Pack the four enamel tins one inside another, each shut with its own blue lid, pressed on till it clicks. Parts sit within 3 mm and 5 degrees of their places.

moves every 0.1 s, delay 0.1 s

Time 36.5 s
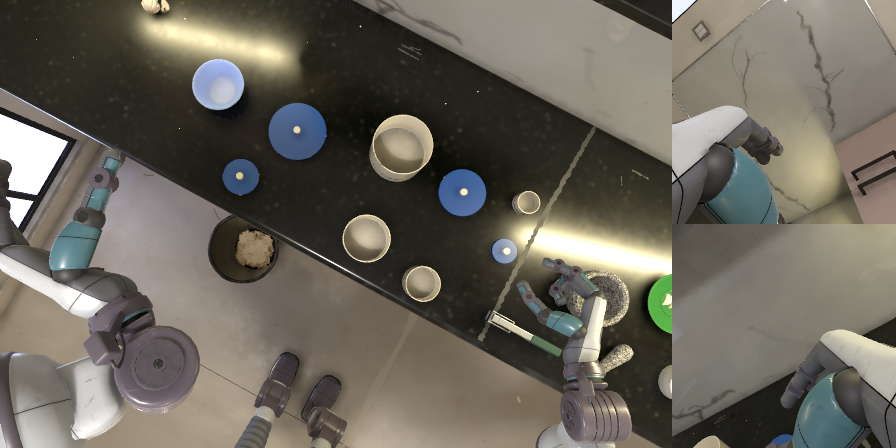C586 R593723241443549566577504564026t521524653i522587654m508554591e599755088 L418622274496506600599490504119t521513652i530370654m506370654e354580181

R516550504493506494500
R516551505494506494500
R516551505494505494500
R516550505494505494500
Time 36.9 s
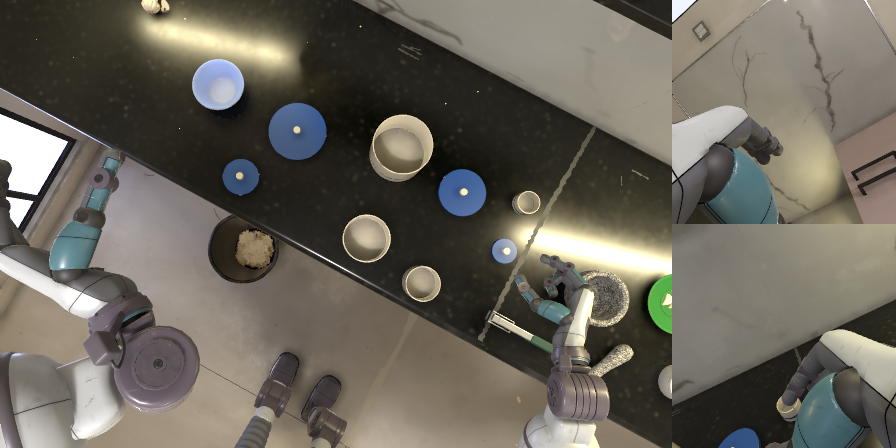C586 R601745242452559565582503557029t521524653i522592654m508554593e595759086 L418622274496506600599490504119t521513652i530370654m506370654e354580181

R516549504493506494500
R515548504494506494500
R511540504496504495500
R509529503498502497500e495504501
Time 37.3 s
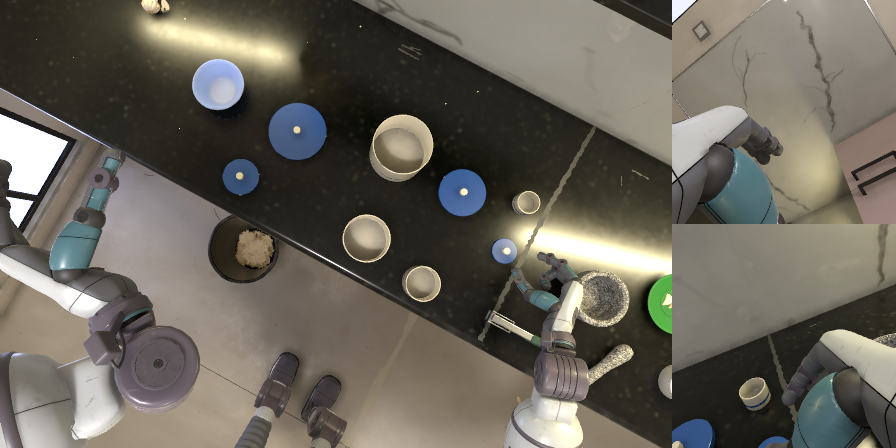C586 R608768244463569562586501551029t521524653i522592654m508554593e589764087 L418622274496506600599490504119t521513652i530370654m506370654e354580181

R505515501
R502505500
hold
hold
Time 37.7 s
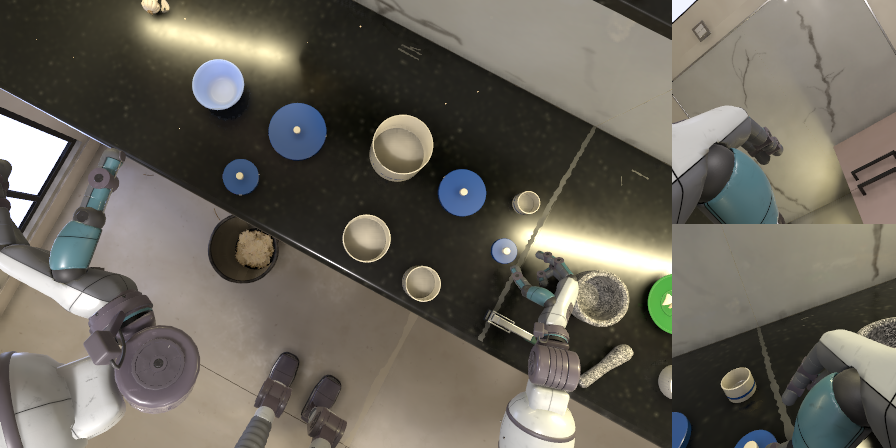C586 R610774245465570562587500550029t521524653i522592654m508554593e589764087 L418622274496506600599490504119t521513652i530370654m506370654e354579181

R491502506
R482505512
R477509515
R480510514
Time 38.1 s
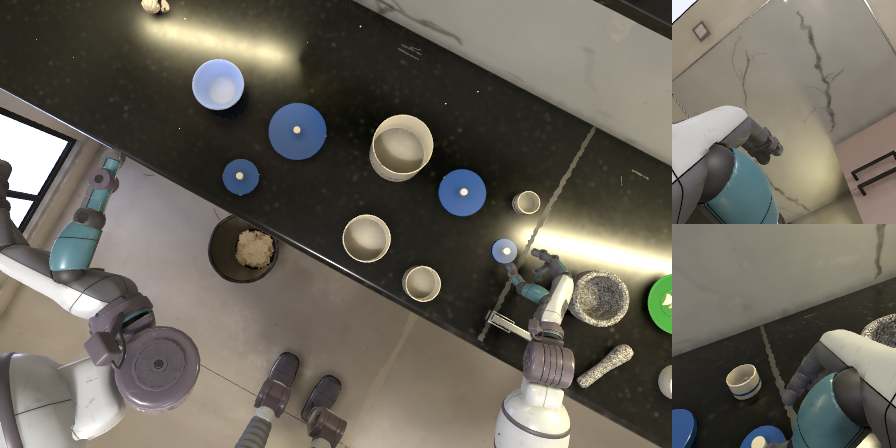C586 R606776248465570562587500550029t521524653i522592654m508554593e585768090 L418622274496506600599491504119t521513652i530370654m506370654e354579181

R488508509
hold
hold
hold
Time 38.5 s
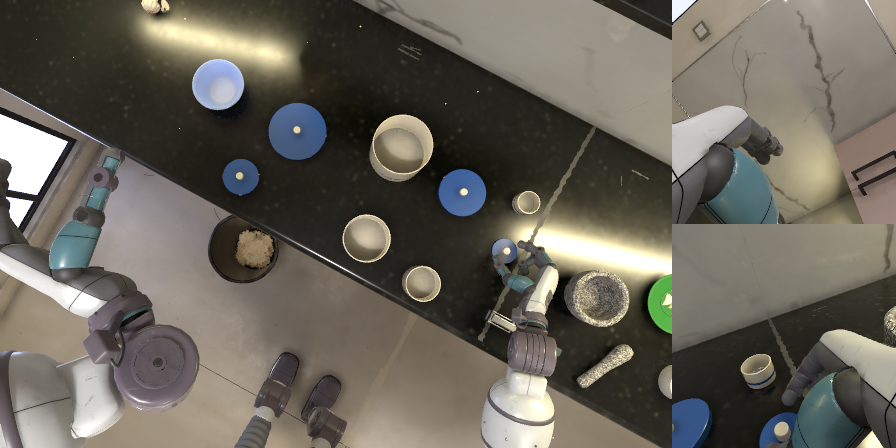C586 R601778251465570562587500550029t521524653i522592654m508554593e583770093 L418622274496506600599490504119t521513652i530370654m506370654e354579181

R498505501t500501500i500499500
R497510502t500504500i500496500
R498509502
Rt500504500i500496500
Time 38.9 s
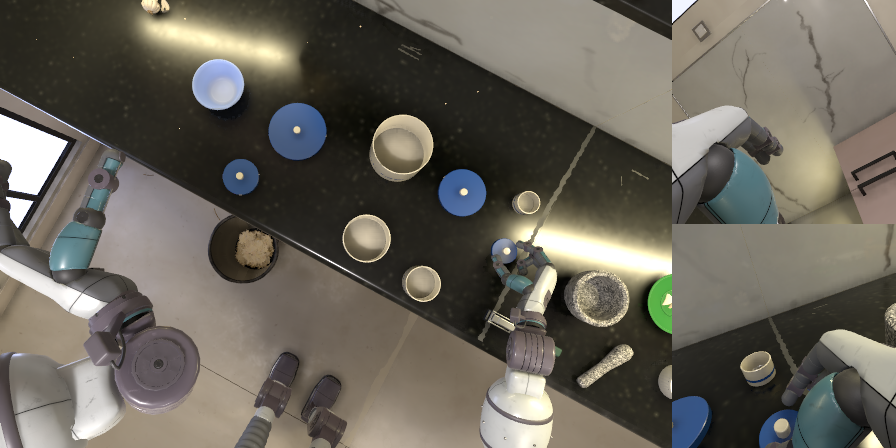C586 R601780251465570562587500550027t521525653i522591654m508554593e582770093 L418622274496506600599490504119t521513652i530370654m506370654e354579181

R500500500t500504500i501496500
Ri501496500
Rt500504500i501496500
Rt500504500i500496500
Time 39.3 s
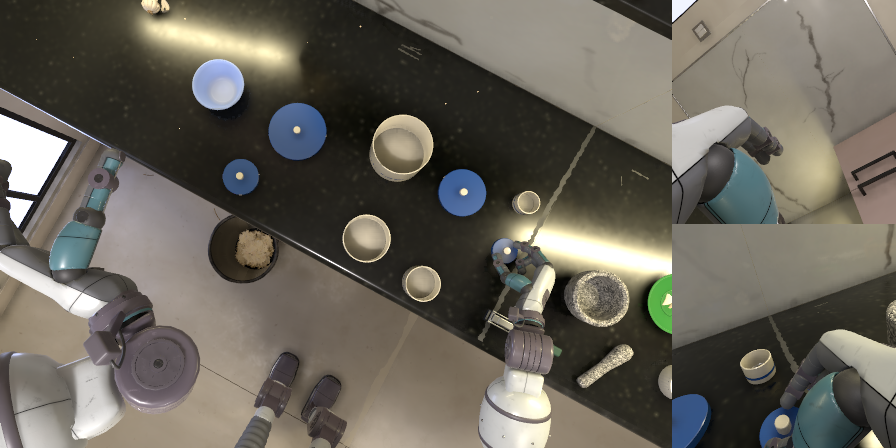C586 R601781251465570562587500550020t522529653i523586655m508554593e581770093 L418622274496506600599490504119t521513652i530370654m506370654e354579181

Rt500504500i500496500
Rt500504500i500496500
Rt499504500i500496500
Rt499504500i500496500
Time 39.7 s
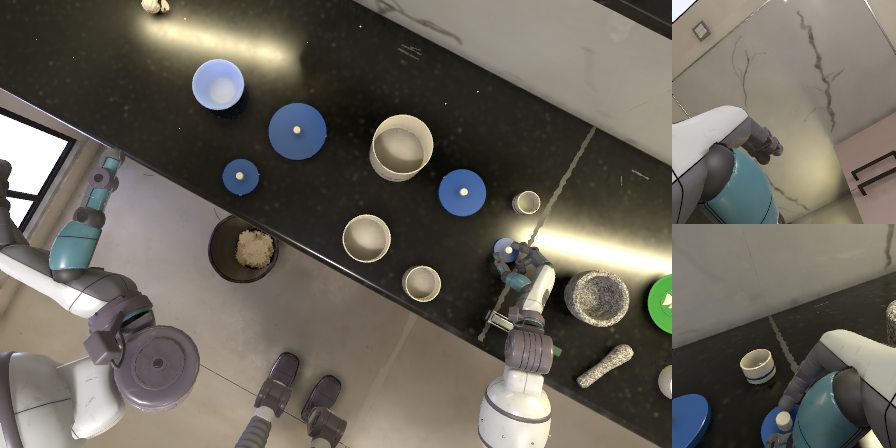C586 R601781251465570562587500550014t522533653i523581655m508554593e581771093 L418622274496506600599490504119t521513652i530370654m506370654e354579181

Rt500501500i500499500
Rt501505499i501496499m500500498
Rt501508498i501492498m500499496
Rt501509498
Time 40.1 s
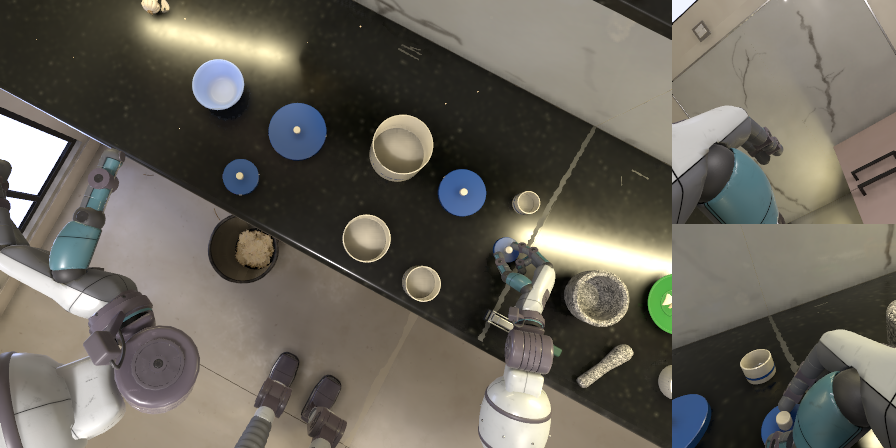C586 R601781251465570562587500550012t522534654i523580655m508554592e581770093 L418622274496506600599490504119t521513652i530370654m506370654e354579181

Rt500507498i500494498m500500498
R500499500t500502500i500499500m500501501
Rt500499500i500501500m500501502
R500498500i500502500m500500502
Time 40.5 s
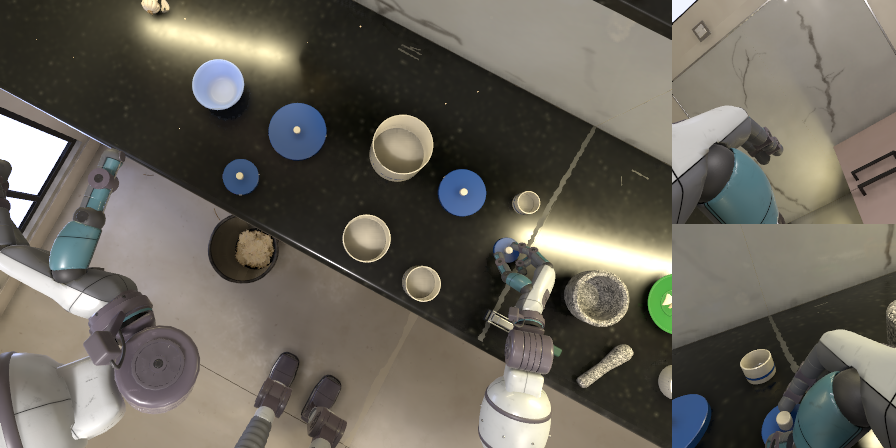C586 R601781251465570562587500550012t521534654i523580655m509554590e581770093 L418622274496506600599490504119t521513652i530370654m506370654e354579181

R500497500t500499500
R500495500t500498500i500502500m500500501
R500492500t500497500i499504500
R500487500i499504500m500500501
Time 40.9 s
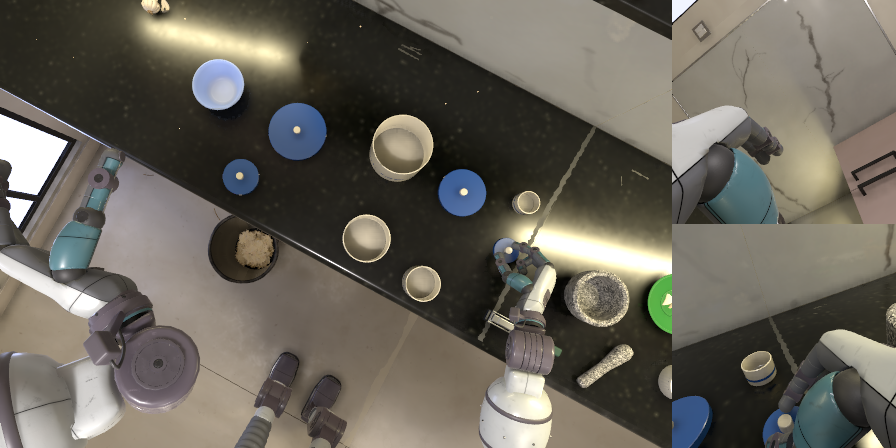C586 R601779251465570562587500550015t521532654i523581655m509554592e582770093 L418622274496506600599490504119t521513652i530370654m506370654e354579181

R501483499i499503500m500500501
R507484493i500502500e513490495
R513489486499499500500e516488487
R515500483
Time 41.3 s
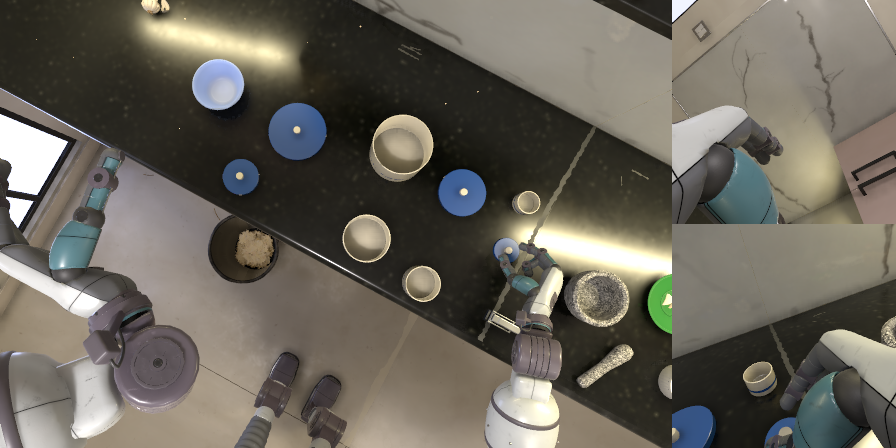C586 R603773249465571562587500549018t521531654i523585655m509554593e584768093 L418622274496506600599490504119t521513652i530370654m506370654e354579181

R513509485
R508509492500499500500
hold
hold
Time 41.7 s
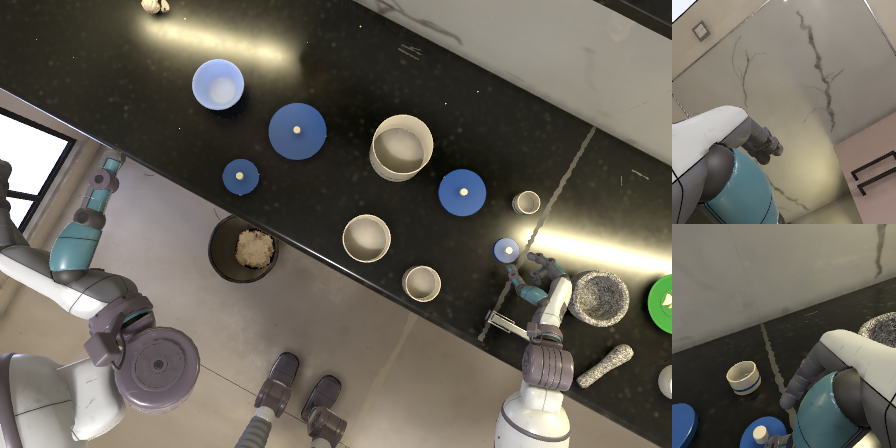C586 R607775244464571561586500551019t521531654i523586655m509554593e588765087 L418622274496506600599490504119t521513652i530370654m506370654e354580181

hold
R493505510t500503499i500499500
R486510519t500507499i500496500
R486515519t500506500
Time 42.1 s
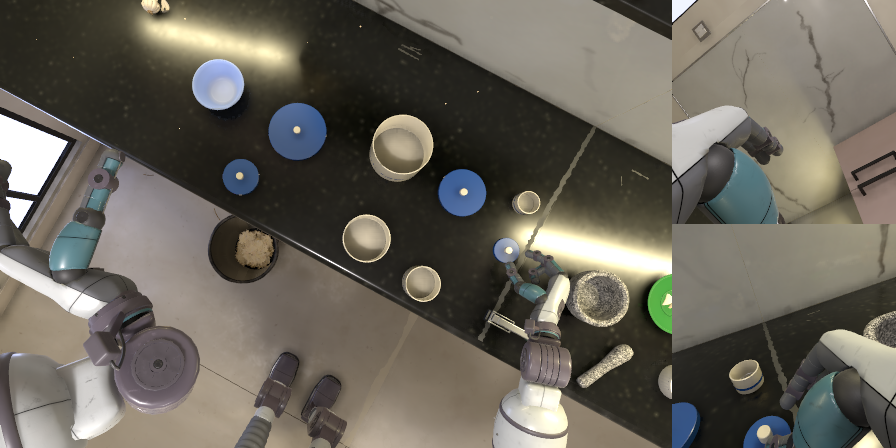C586 R605776247464571561586500551017t521532653i523585655m509554593e587766088 L418622274496506600599490504119t521513652i530370654m506370654e354580181

R491514513i500496500
R496509506t500503500i500496500
Rt500504500i501496500
Ri500496500
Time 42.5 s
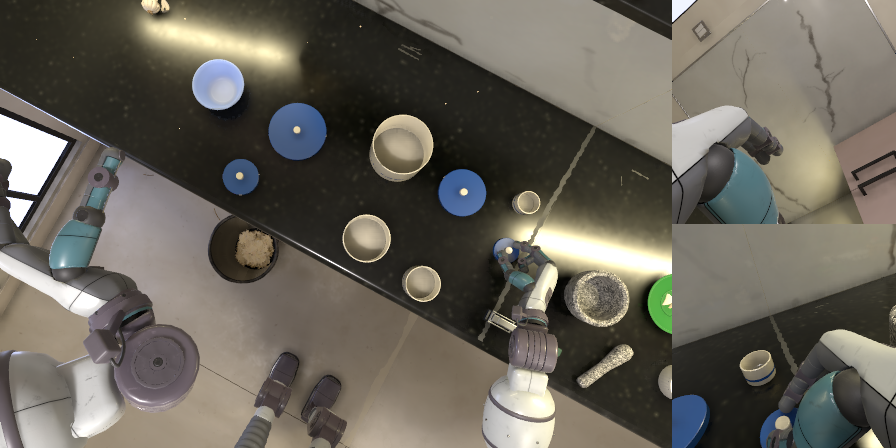C586 R602781252464571561586500551009t522537653i523580655m509554593e583769093 L418622274496506600599490504119t521513652i530370654m506370654e354580181

Rt499504500i500496500
Rt499505500i500496500
Rt499505499i501496500
Rt499502499i500499500
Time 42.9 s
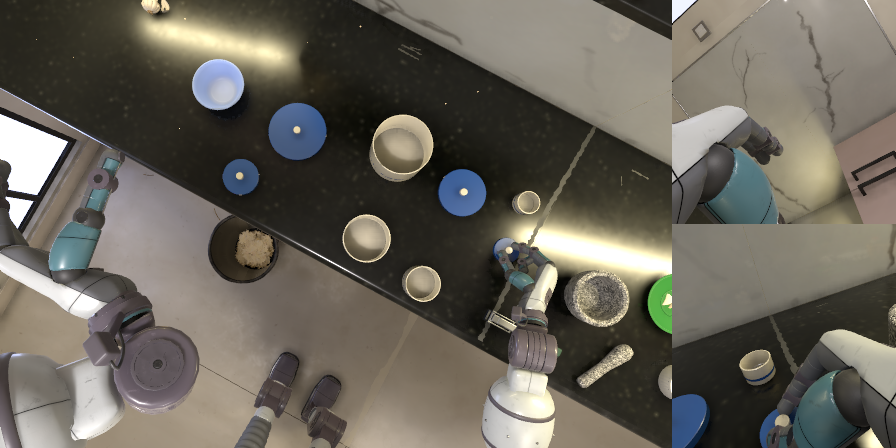C586 R602781252464571561586500551005t523540654i524576655m509554593e583770093 L418622274496506600599490504119t521513652i530370654m506370654e354580181

Rt499505498i501496498m500500499
Rt499508498i501493498m500500496
Rt499510497i501491497
R502498501500499500500m500500496
R506487507500497500500m500500496
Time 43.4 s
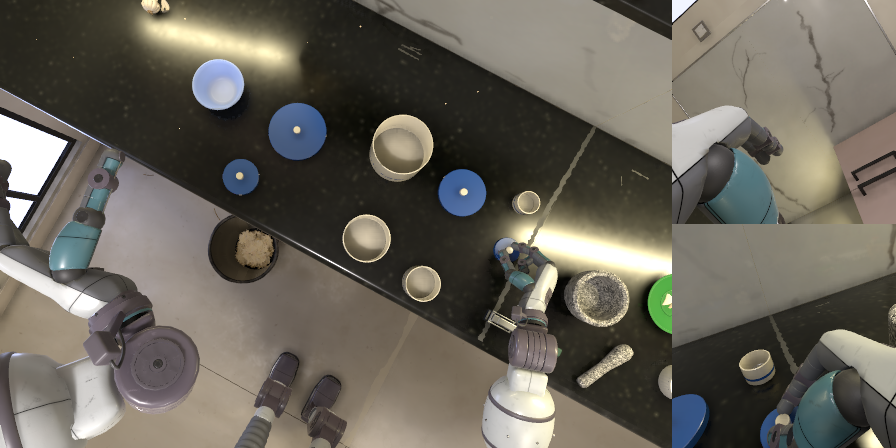C586 R602781252464571561586500551002t523542653i524575655m509554589e583770093 L418622274496506600599490504119t521513652i530370654m506370654e354580181

R512474515500494500500t500507498i501493498m500500496
R521468525500491500500t501506499i501494499m500500496
R529471533500488500500t501505499i501495499m500500496
R535481539500488500500t501506498i501494498m500500496
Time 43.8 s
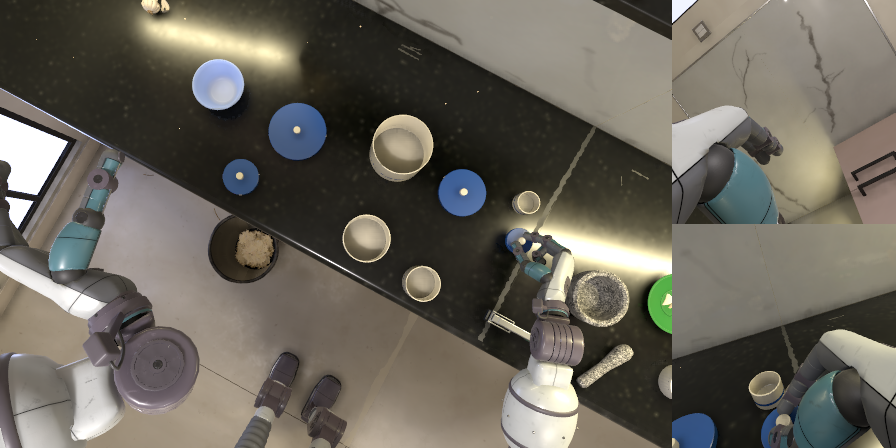C586 R608771259458571557580500559003t522542653i524575655m509554584e590763100 L418622274496506600599490504119t521513652i530370654m506370654e354580181

R536492541500488500500t501507498i501493498m500500496
R530501535501491501500t501508498i501492498m500501497
R522503526501494500500t501509498m500501498
R511504513
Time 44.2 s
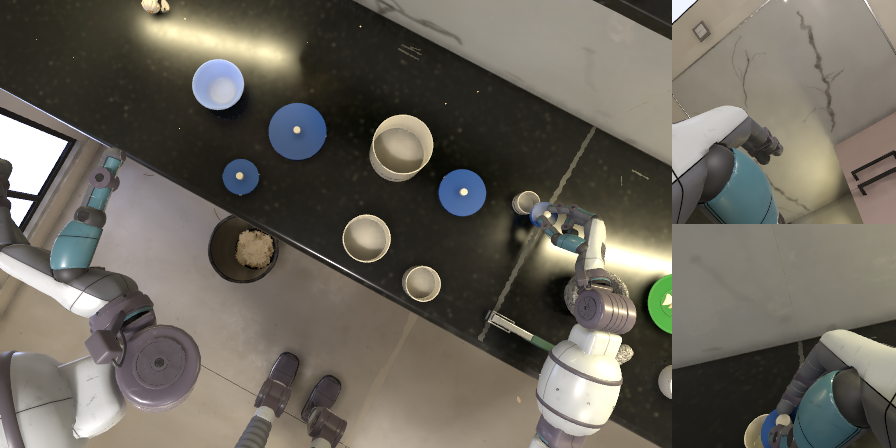C586 R621768274449571549570501571003t522542653i524575655m509555580e598751118 L418622274496506600599491504119t521513652i530370654m506370654e354580181

hold
Rt501507499i501493498
Rt501503499i500495498
R499501501i500496499m500500502
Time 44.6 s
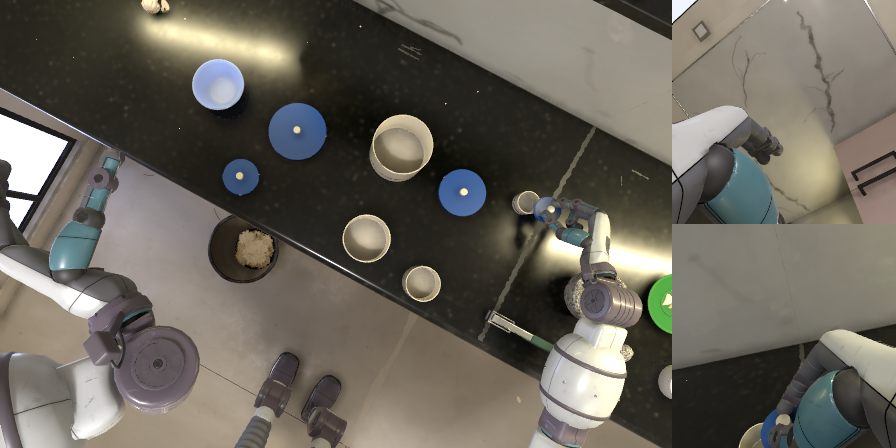C586 R623769276449571549569500572003t522542653i524575655m509556579e598750122 L418622274496506600599490504119t521513652i530370654m506370654e354580181

R492502505m500499503e500499502
R484503509i500497499m500499503
R480502510m500500502
R480503510
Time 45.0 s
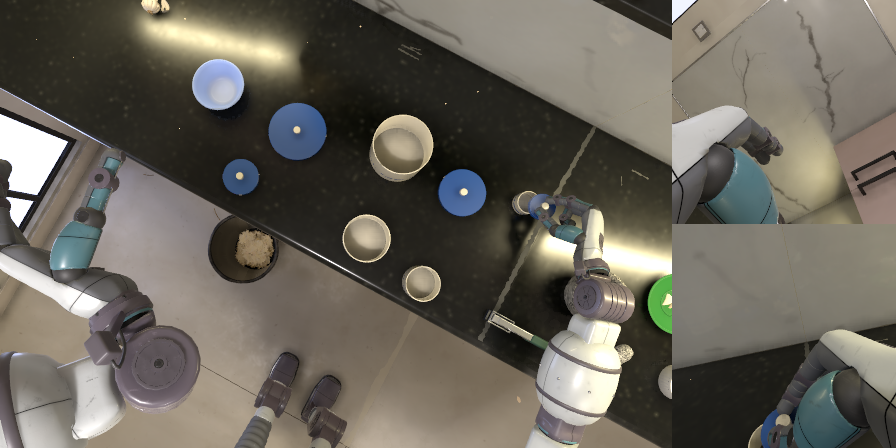C586 R617770279449571549569500572003t522541653i524576655m509555582e597750124 L418622274496506600599490504119t521513652i530370654m506370654e354580181

R487503507
R493504504
R498504501
R500504500
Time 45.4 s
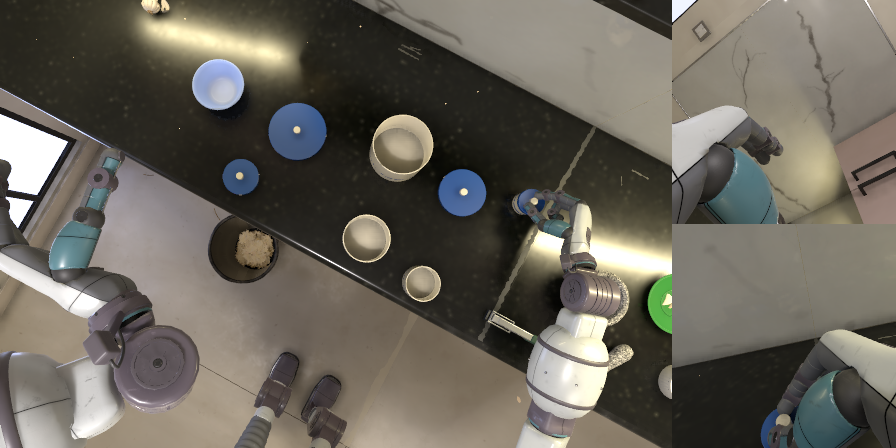C586 R613771281449571549569500572003t522541653i524576655m509555583e595752125 L418622274496506600599490504119t521513652i530370654m506370654e354580181

R501505499
R500505500
R500504500
R500501500
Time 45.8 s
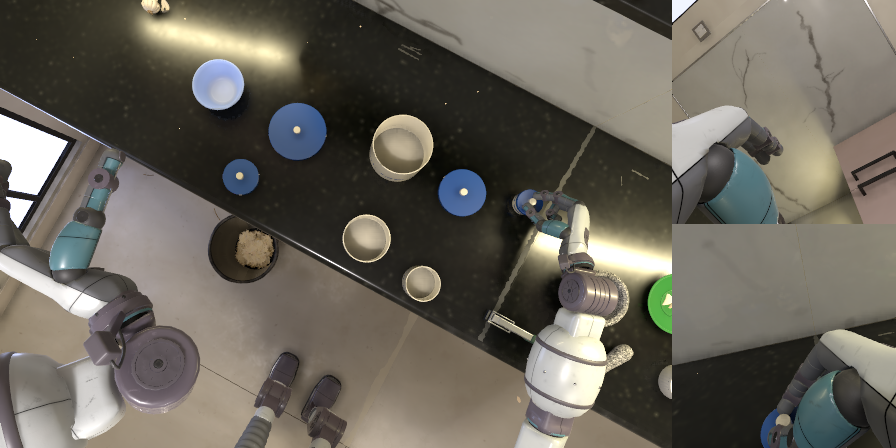C586 R614773281449571549569500572003t522541653i524576655m509555583e595752125 L418622274496506600599490504119t521513652i530370654m506370654e354580181

hold
hold
R500503500
R500507500
R500510500
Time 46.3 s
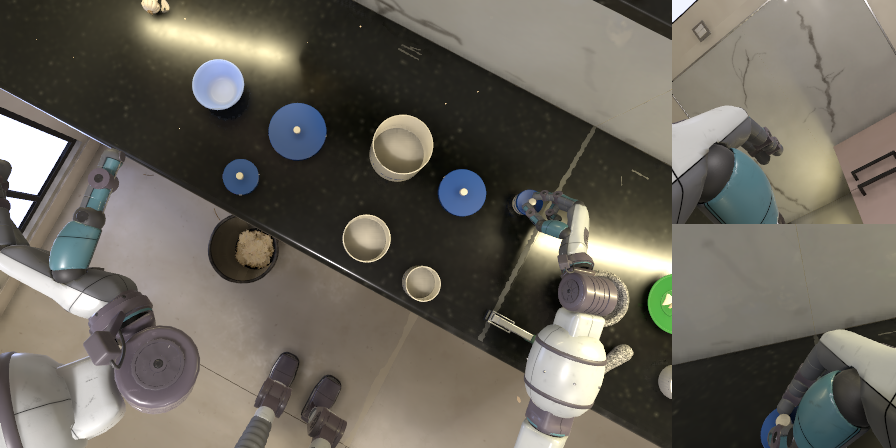C586 R614773281449571549569500572003t522541653i524576655m509555583e595752125 L418622274496506600599490504119t521513652i530370654m506370654e354580181

R500512500i500495499m500500501
R499515500t499504499
R499517500t499505499i501494499m500500499
R499518501t497507498i501493498m500500497
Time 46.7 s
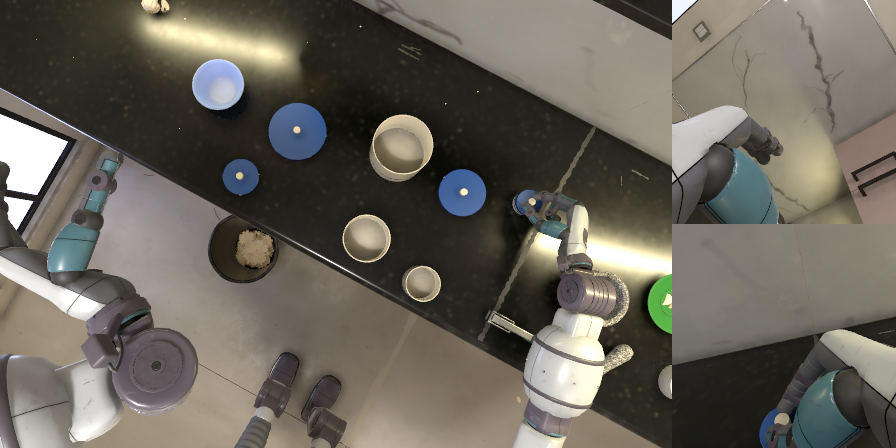C586 R614774281449570550569499572003t525541653i524576655m509555583e594753125 L417622273496506600599490504119t521513652i530370654m506370654e354579181

Rt497508498i501492498
Rt497509498i501492498m500501497
R498516501
R498515501t496510497i500491497
R498509501t496510497
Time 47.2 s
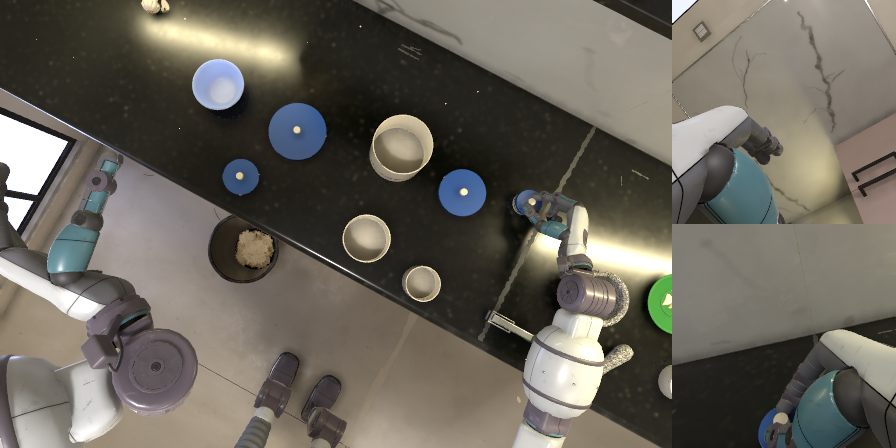C586 R614775281449570550569499572003t526542653i525575655m509556579e594753125 L417622273496506600599490504119t521513652i530370654m506370654e354579182

R498502502497499499500
R497501502493499495500i501490497
R497500502490500490500
R496500502488500488500
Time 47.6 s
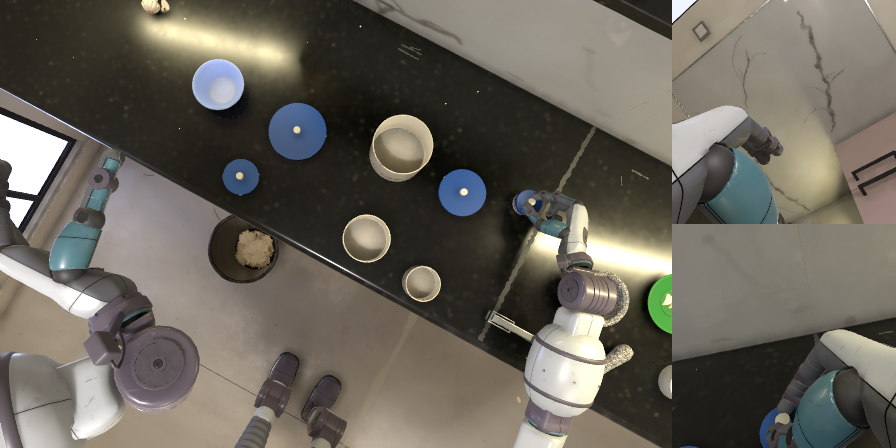C586 R614774281452575545569500573003t524542653i524575654m509556579e596751127 L418622274496506600599490504119t521513652i530370654m506370654e354580181

R496500503487500487500
R497500503487500487500
R496499501488500488500
R490492493492499492500
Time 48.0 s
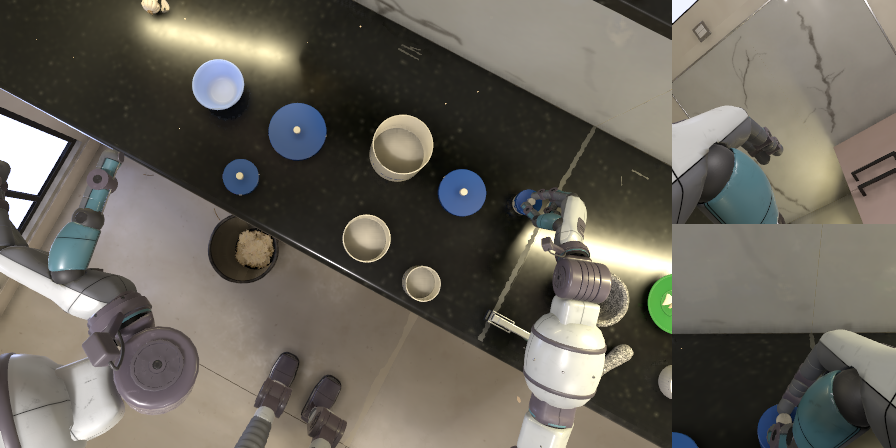C586 R613774282465588533569500572002t524543653i524575654m509556579e597747132 L418622274496506600599490504119t521513652i530370654m506370654e354580181

R482483484498497498500
R473477474501496501500t501508498e510501475
R466477466502495503500e510502468
R462481463502495503500e508505466
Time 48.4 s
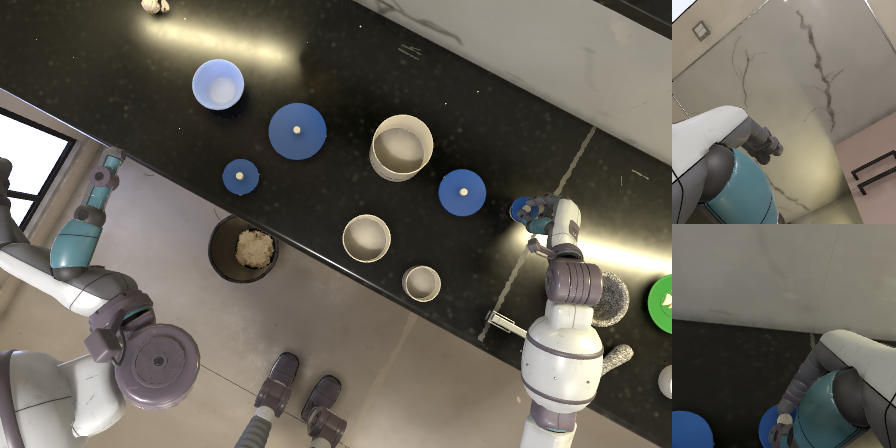C586 R606768275470591528567500574002t522543653i524575654m509556579e600746128 L418622274496506600599490504119t521513652i530370654m506370654e354580181

R461484463502495504500t502509498e506505466
R461486464501494504500
R462484464502494504500
R461485463502494504500
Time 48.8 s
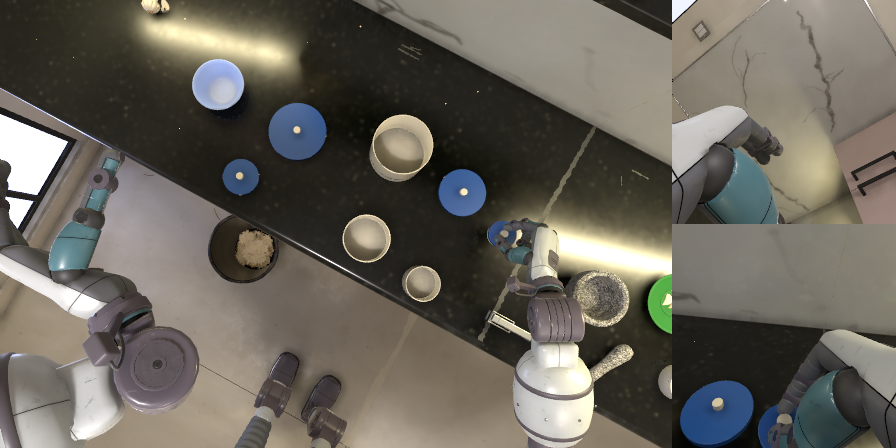C586 R590761260465589528562500579002t523543653i524575654m509556579e602748113 L418622274496506600599490504119t521513652i530370654m506370654e354579181

R461484462502494504500
R461484463502494504500t502509497
R460486463501494504500
R461491463501495504500e502499472
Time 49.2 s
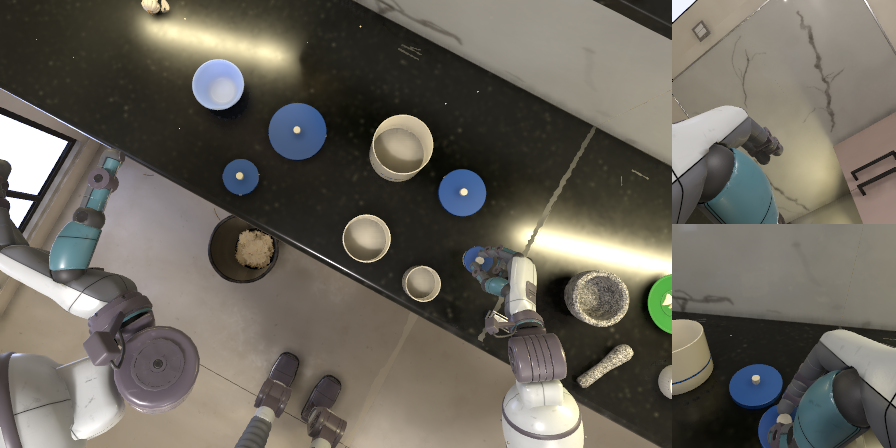C586 R574755244459587528556500583002t523543653i524575654m509556579e603749101 L418622274496506600599490504119t521513652i530370654m506370654e354579181

R462497465502495504500e501500471
R469506471501496503500
R478510480500497502500
R489507490500498501500t503509498i501491498
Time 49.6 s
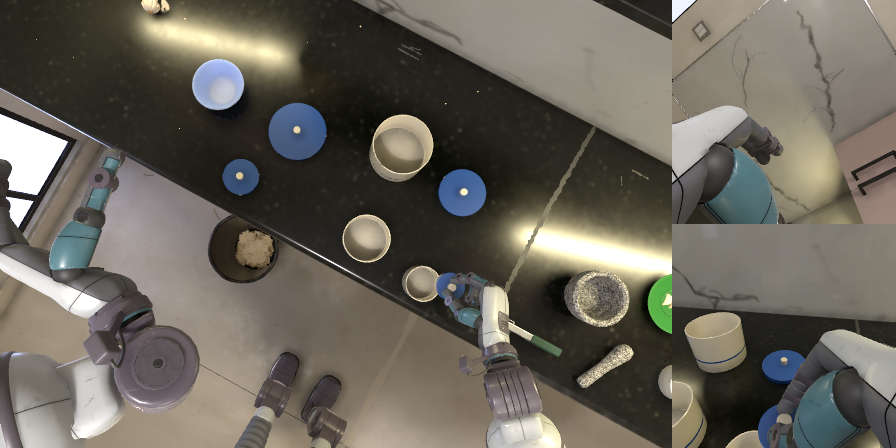C586 R558753230454584527551500586002t523543653i524575654m509556579e603750089 L418622274496506600599490504119t521513652i530370654m506370654e354580181

hold
hold
hold
R500500500
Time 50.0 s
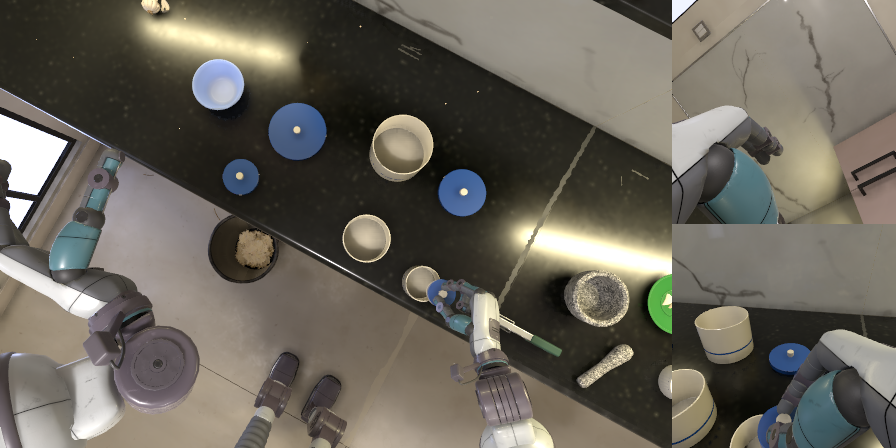C586 R555755228453584527549500587002t525543653i524575655m509556579e602751087 L418622274496506600599490504119t521513652i530370654m506370654e354580181

R498500500
R491502504501500501500
R484505508502500500500
R481513509502500500500
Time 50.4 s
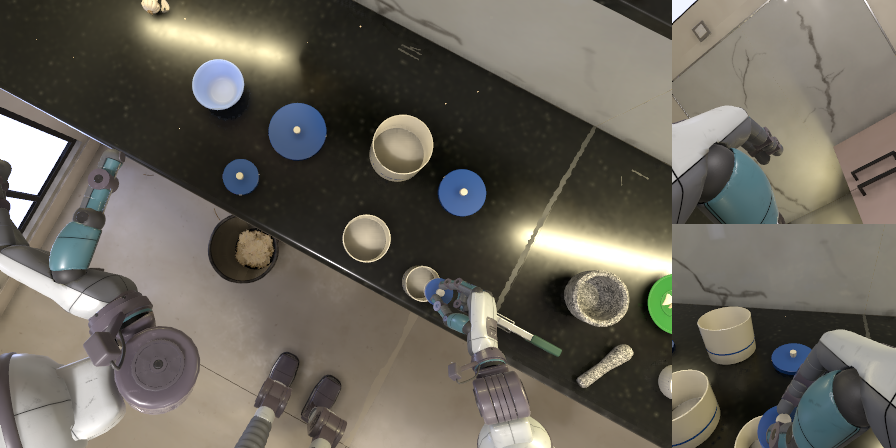C586 R552756229452583528549499587002t525543653i524575655m509556579e600753088 L418622274496506600599490504119t521513652i530370654m506370654e354580181

R483520508502500500500
R490527505
R496529501
R500526499
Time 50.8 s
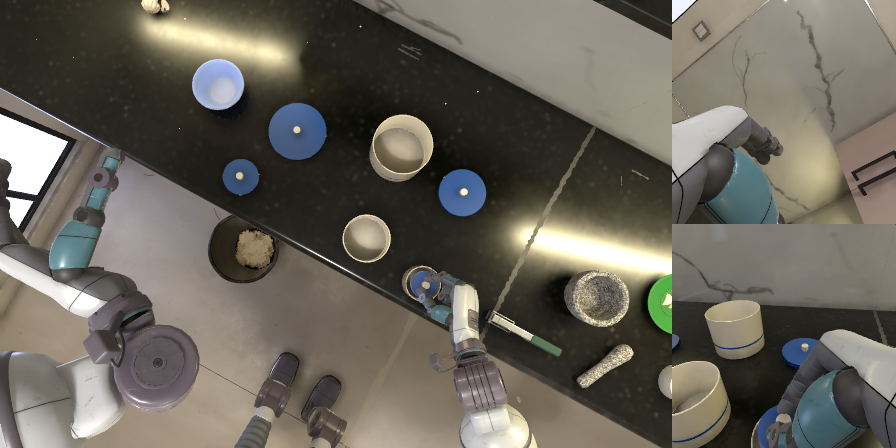C586 R547766232452583529549498587002t525543653i524575655m509556579e595759088 L418622274496506600599490504119t521513652i530370654m506370654e354580181

R501520500
R501515500
R500510500
R499505500
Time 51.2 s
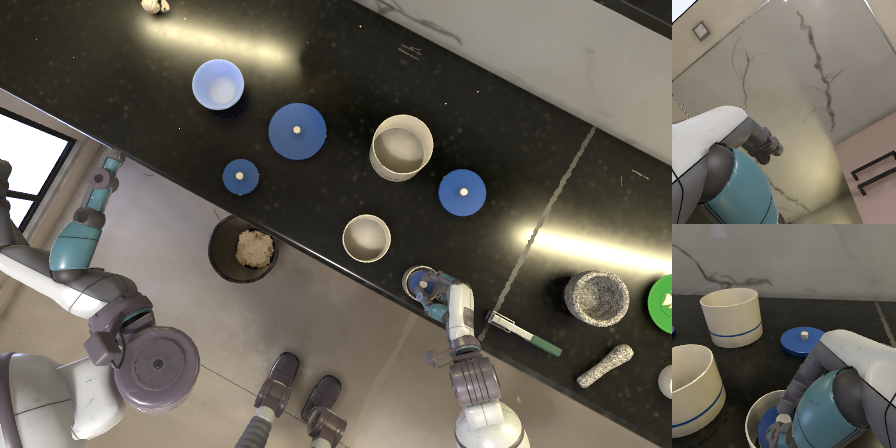C586 R547773231452583529549498587002t525543653i524575655m509556579e593760086 L418622274496506600599490504119t521513652i530370654m506370654e354580181

hold
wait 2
R499502501
R499501501
hold
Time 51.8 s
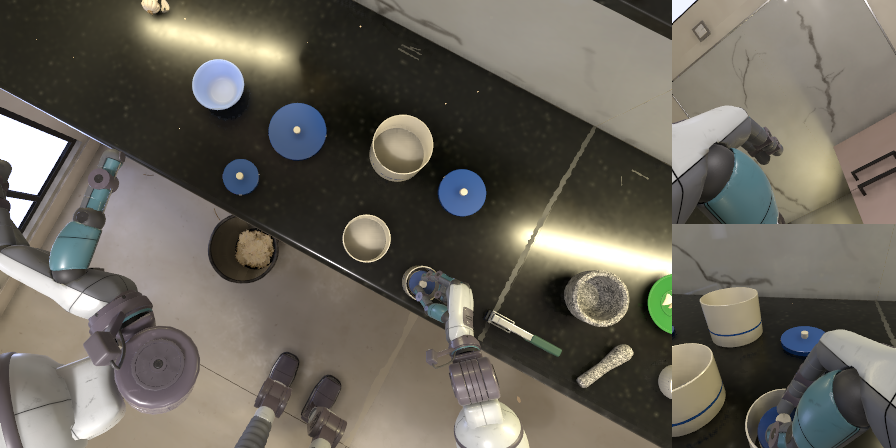C586 R547773232452583529549498587002t525543653i524575655m509556579e593761086 L418622274496506600599490504119t521513652i530370654m506370654e354580181

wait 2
R499500501t500504499i500495499
R499499501t500499500i500499500
R500498500i500501500
R500497500
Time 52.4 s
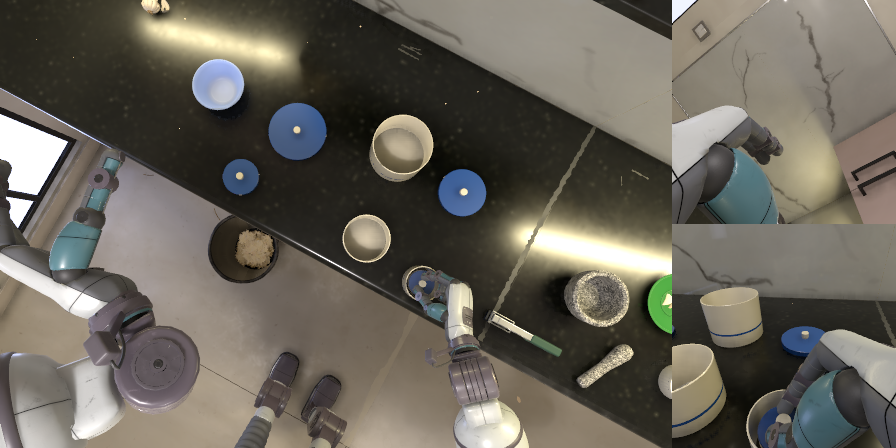C586 R547773232452583529549498587004t525542653i524576655m509556579e593761086 L418622274496506600599490504119t521513652i530370654m506370654e354580181

R500495500t501500500i500501500
R500493500t501499500i500501500
R500488500t500495500i499505500m500500501
R498483501t498491500i499508500m500501504
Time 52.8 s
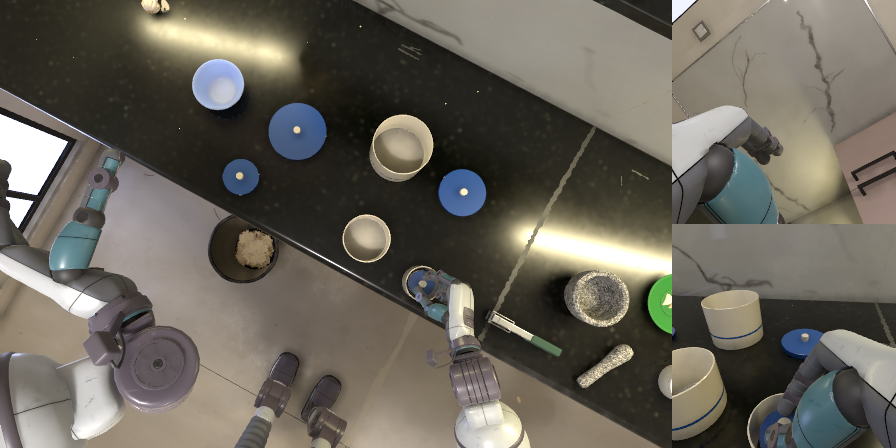C586 R547770232452583529549498587005t526541653i524577655m509556579e593760087 L418622274496506600599490504119t521513652i530370654m506370654e354580181

R489482507500500501500t497491500m500499508
R477484514501500502500t497493500m500496507e494506526
R464488522501499503500i500502500m500498507e485512534
R457492526501499504500m500500506e477517538
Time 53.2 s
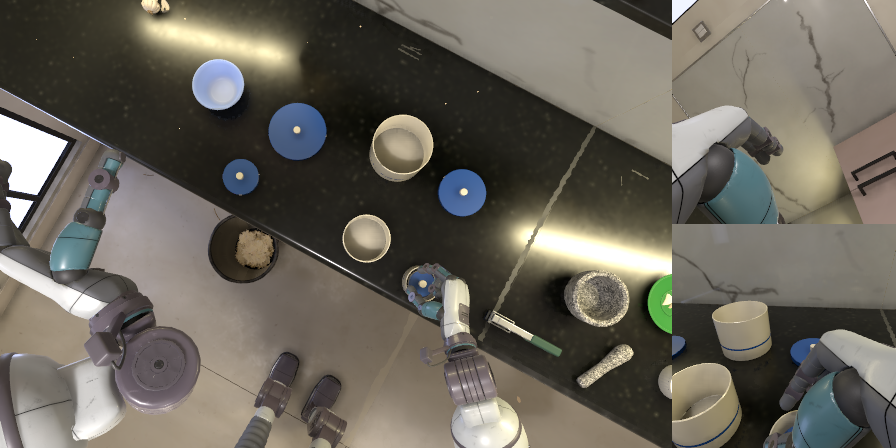C586 R541763236451582530549498587017t523531653i523585655m509554587e593761093 L418622274496506600599490504119t521513652i530370654m506370654e354580181

R454495528502499504500t499500500e472519539
R453498528502499504500t499500500e471519537
R453497528502499505500m499500502e469517537
R453497528502499505500e468515535
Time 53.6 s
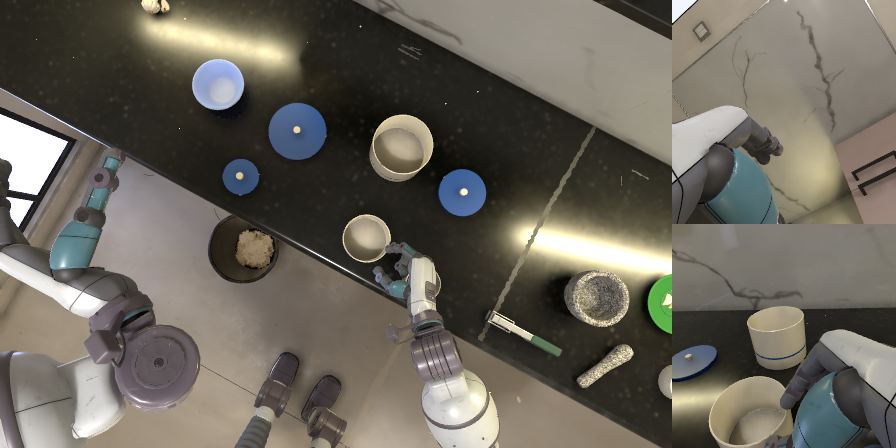C586 R521761248445578531548499588019t522530653i523586655m509554592e582768109 L418622274496506600599490504119t521513652i530370654m506370654e354579181

R453498528503499504500m500500501e467513534
R453498529503499504500e466511533
R453498528502499505500e465510531
R454497528502499505500e465508531
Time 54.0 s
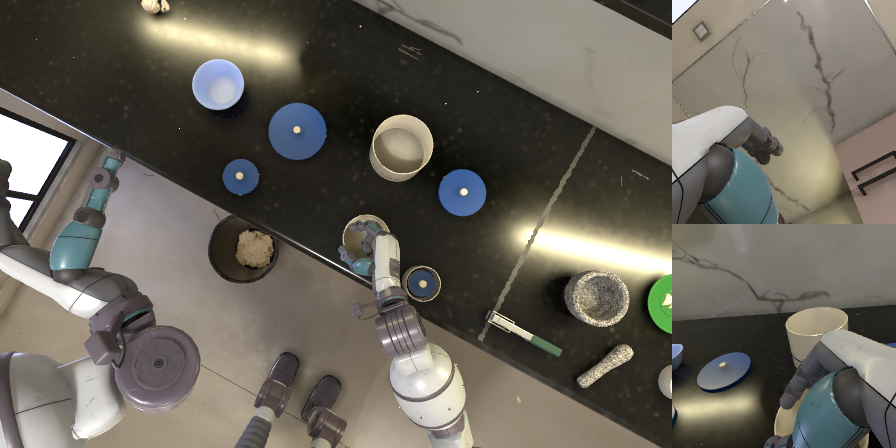C586 R498760261439572532546500589019t522530653i523586655m509554593e565775128 L418622274496506600599490504119t521513652i530370654m506370654e354579181

R454497528502499504500e468504530
R453498528503499504500e481495532
R453497528503499505500e482493531
R454498528502499505500e473498528
